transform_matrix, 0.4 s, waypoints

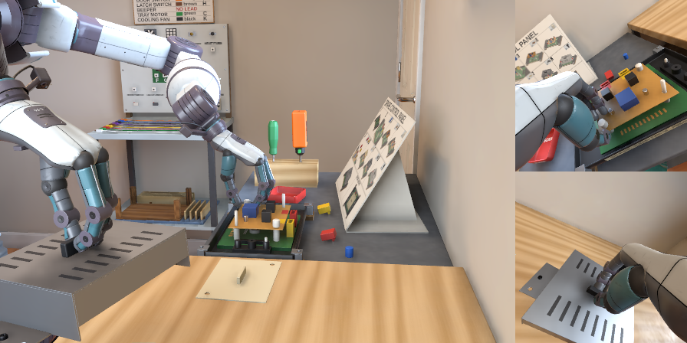R 580 -578 202, 7 -1 -100, 94 -34 7, 4, tips 21 48 153, 32 72 154, 9 72 154. L 658 110 35, 4 1 -100, -100 -1 -4, 29, tips 21 -33 153, 33 -83 154, 9 -83 155. Base. Camera 910 -1204 448, -16 95 -25, 99 16 -2
right matrix: 0.342 0.938 0.066 0.580 0.940 -0.342 -0.008 -0.578 0.015 0.065 -0.998 0.202; gripper: 0.004; thumb: 0.021 0.048 0.153; index: 0.032 0.072 0.154; middle: 0.009 0.072 0.154
left matrix: 0.012 -0.999 0.038 0.658 -1.000 -0.012 0.005 0.110 -0.005 -0.038 -0.999 0.035; gripper: 0.029; thumb: 0.021 -0.033 0.153; index: 0.033 -0.083 0.154; middle: 0.009 -0.083 0.155
base: 0.000 0.000 0.000

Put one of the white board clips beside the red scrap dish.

right matrix: 0.335 0.940 0.060 0.580 0.942 -0.335 -0.006 -0.578 0.015 0.059 -0.998 0.203; gripper: 0.000; thumb: 0.027 0.077 0.141; index: 0.030 0.054 0.147; middle: 0.008 0.061 0.149
left matrix: 0.007 -0.999 0.041 0.657 -1.000 -0.007 0.005 0.110 -0.004 -0.041 -0.999 0.034; gripper: 0.022; thumb: 0.021 -0.039 0.153; index: 0.033 -0.079 0.154; middle: 0.009 -0.078 0.155
